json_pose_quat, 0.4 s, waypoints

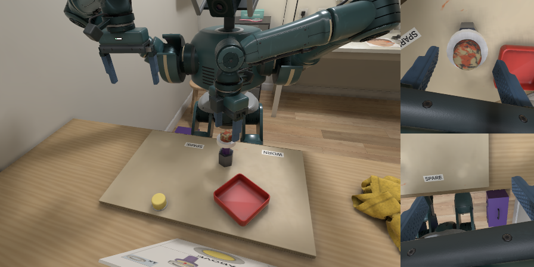R 343 -236 293, 0 0 -100, 0 -100 0, 110. L 359 16 151, -1 0 -100, 78 63 -1, 72. Base. Camera 836 33 509, -77 -15 -61, -16 99 -5
{"right": {"position": [0.343, -0.236, 0.293], "rotation": [0.000, -1.000, 0.000, 0.000], "gripper": 0.110}, "left": {"position": [0.359, 0.016, 0.151], "rotation": [0.004, -0.430, -0.903, 0.001], "gripper": 0.072}, "base": [0.000, 0.000, 0.000]}

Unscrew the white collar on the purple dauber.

{"left": {"position": [0.359, 0.016, 0.107]}}
